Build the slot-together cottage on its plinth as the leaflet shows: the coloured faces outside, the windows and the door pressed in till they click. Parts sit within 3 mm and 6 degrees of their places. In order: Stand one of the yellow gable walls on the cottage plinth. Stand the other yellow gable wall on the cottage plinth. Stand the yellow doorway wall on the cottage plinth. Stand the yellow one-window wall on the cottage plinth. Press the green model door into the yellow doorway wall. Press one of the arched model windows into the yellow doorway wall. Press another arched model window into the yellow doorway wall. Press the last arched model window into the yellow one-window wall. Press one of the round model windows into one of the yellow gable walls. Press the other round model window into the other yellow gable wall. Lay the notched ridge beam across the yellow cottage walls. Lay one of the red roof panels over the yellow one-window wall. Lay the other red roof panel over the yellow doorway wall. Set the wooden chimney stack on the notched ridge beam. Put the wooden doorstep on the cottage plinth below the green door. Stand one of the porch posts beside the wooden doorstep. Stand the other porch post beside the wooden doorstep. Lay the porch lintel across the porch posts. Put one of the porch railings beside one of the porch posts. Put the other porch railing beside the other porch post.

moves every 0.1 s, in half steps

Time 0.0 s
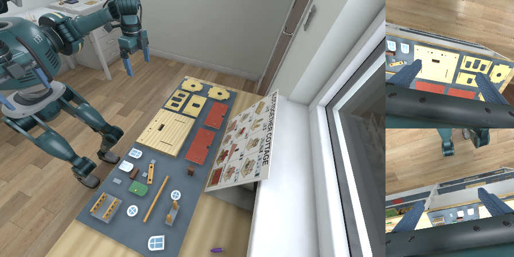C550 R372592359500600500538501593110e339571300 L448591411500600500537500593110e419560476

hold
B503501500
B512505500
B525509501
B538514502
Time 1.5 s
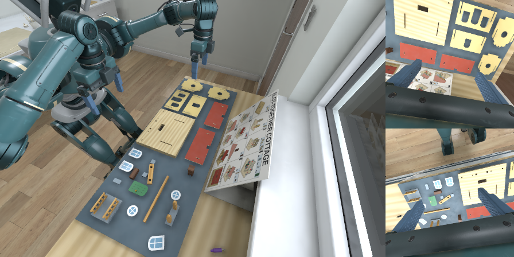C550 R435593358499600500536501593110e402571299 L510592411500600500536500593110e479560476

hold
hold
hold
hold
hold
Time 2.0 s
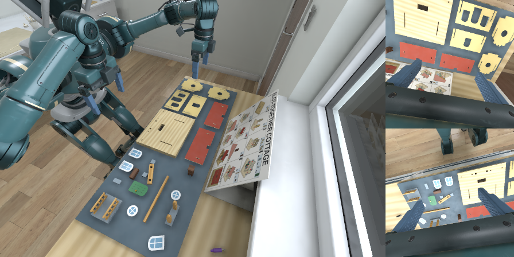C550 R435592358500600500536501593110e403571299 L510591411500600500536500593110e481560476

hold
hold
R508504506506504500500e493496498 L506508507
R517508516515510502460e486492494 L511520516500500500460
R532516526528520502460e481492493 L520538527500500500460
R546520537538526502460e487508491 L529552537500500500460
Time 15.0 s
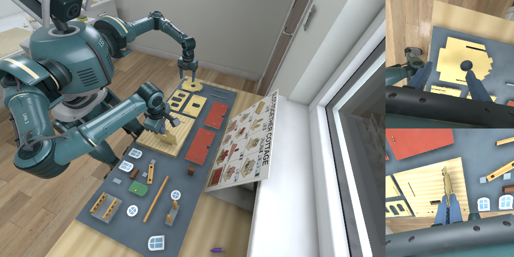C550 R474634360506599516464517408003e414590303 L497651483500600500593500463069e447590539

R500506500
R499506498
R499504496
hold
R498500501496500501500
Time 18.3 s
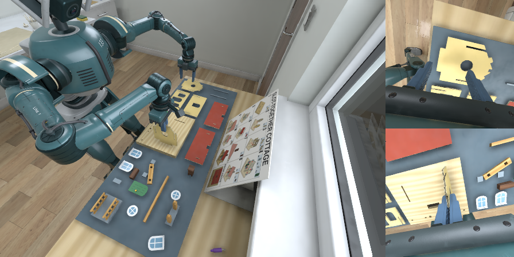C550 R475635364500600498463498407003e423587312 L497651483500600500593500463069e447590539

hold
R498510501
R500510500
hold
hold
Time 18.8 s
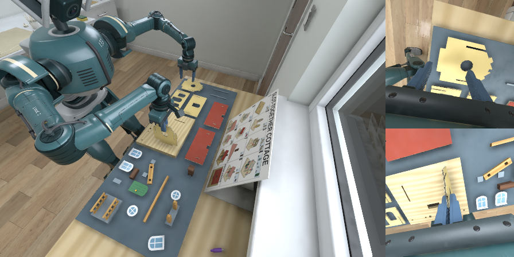C550 R475635364500600499463499407003e423587311 L497651483500600500593500463069e447590539

R501508502
R501506502
R501502502
R498498501
R498496501
hold
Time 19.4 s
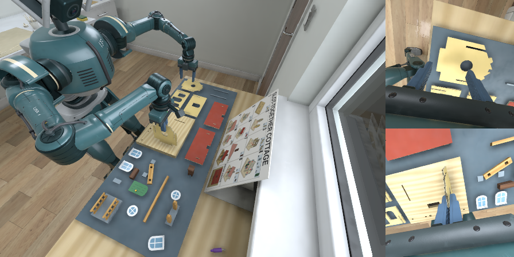C550 R475634364499600500463499407003e423587311 L497651483500600500593500463069e447590539

hold
hold
R500500500502500499500
R499500496505500496500
R498500492509500495500
R497498490511500495500
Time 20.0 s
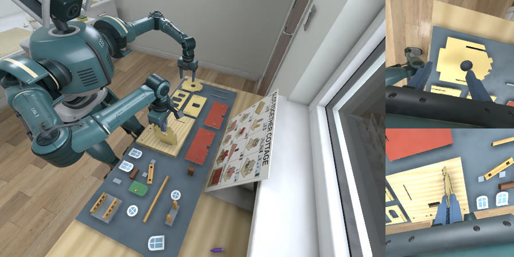C550 R475634364501600503463504407003e421587309 L497651483500600500593500463069e447590539

R495498491511500495500
R495498491511500495500
R498500492509500495500
R498500492509500495500
R498500492509500495500
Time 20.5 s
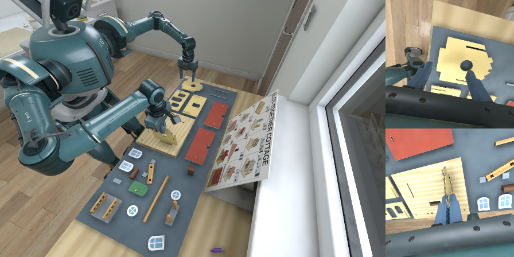C550 R474634361506599512463514408003e415589305 L497651483500600500593500463069e447590539

R498502494
R499506498502498499500
R500506500
R499506498
R499504496
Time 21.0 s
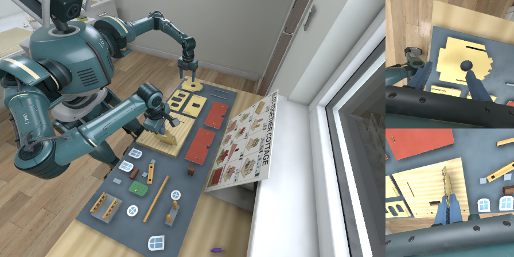C550 R474635361507599515464517408003e413591303 L497651483500600500593500463069e447590539

R499502496
R500500500496500501500
R502498506491500505500
R502498508489502505500
R502500508488500503500
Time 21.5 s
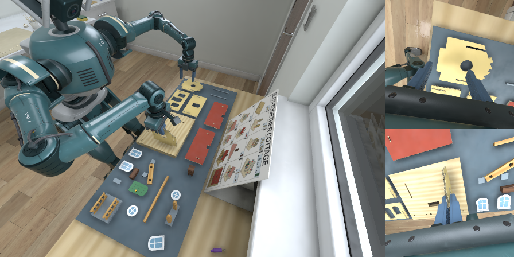C550 R474635361505599510464511408003e416590305 L497651483500600500593500463069e447590539

R504500507488500503500
R505500509491500505500
R505502509491500505500
R503502510492500502500
R503502510492500502500
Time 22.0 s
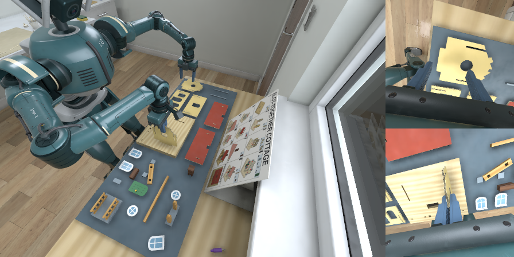C550 R475635363502600502463502407003e421587310 L497651483500600500593500463069e447590539

R502506506
R501508504
R501510504
R501514504
R500500500500500500500
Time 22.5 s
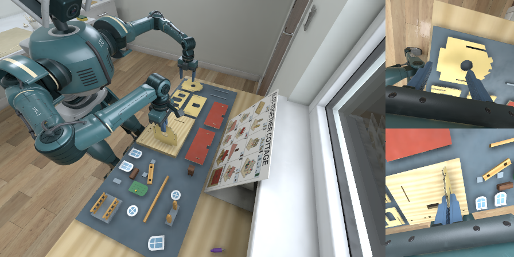C550 R475635364501600498463499407003e423587311 L497651483500600500593500463069e447590539

R500500500
R500500500502500499500
hold
hold
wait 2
R501504502502500501500
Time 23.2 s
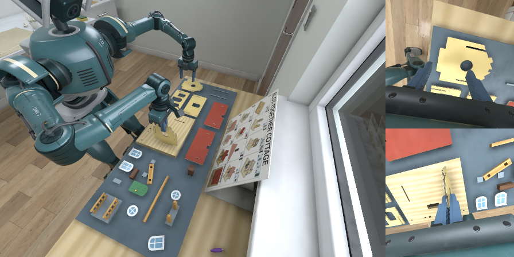C550 R475635364501600499463499407003e422587311 L497651483500600500593500463069e447590539

R501508502
R501512502
hold
R501512504
hold
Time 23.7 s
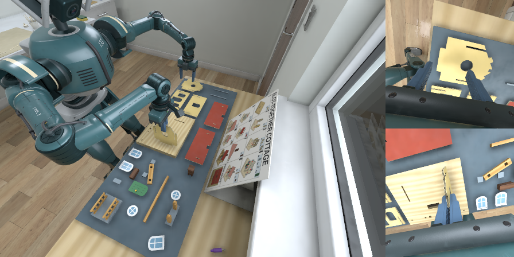C550 R475635364501600498463499407003e423587311 L497651483500600500593500463069e447590539

hold
R499512502
hold
R498510501
R501510502
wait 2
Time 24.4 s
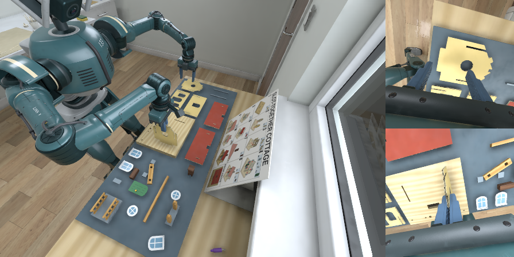C550 R475635364501600498463499407003e423587311 L497651483500600500593500463069e447590539

hold
R499508502
R499506502
R500500500
R500496500
R500496500
hold
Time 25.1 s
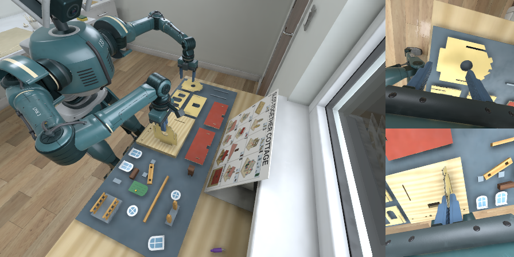C550 R475634364500600500463500407003e422587311 L497651483500600500593500463069e447590539

hold
hold
R499500496503500497500
R496500495507500496500
R496500493509500495500
R495500491509500495500
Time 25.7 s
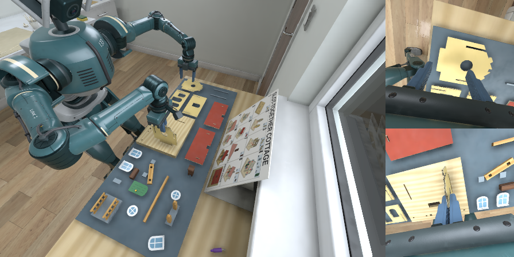C550 R475634363503600504463504407003e420588309 L497651483500600500593500463069e447590539

R495498491509500495500
R495498491509500495500
R496500493512500497500
R496500493512500497500
R496500493507500496500
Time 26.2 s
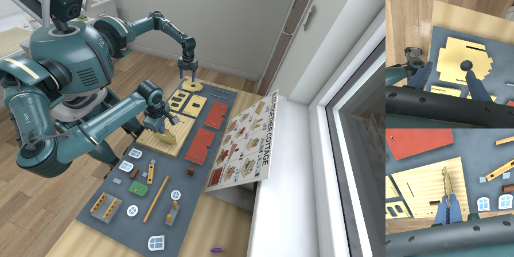C550 R473634361506599513464514408003e415590304 L497651483500600500593500463069e447590539

R499504496503500497500
R500508500
R500508500
R499504498
R499502496
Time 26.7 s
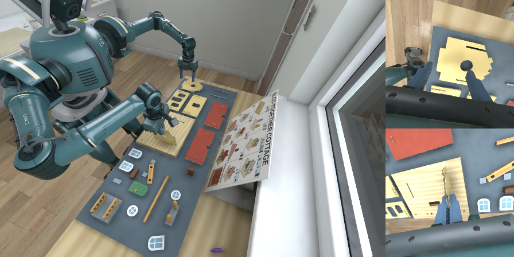C550 R473635361508599515464516408003e413591303 L497651483500600500593500463069e447590539

R499502496498500501500
R500500500492500502500
R501500504489500505500
R502500506487500506500
R502500506487500506500
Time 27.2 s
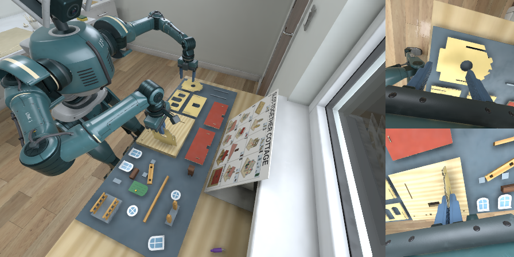C550 R474635362506599509464510407003e416590305 L497651483500600500593500463069e447590539

R502500506487500506500
R502502508489500505500
R502502508489500505500
R502502508488500503500
R502504506492500502500
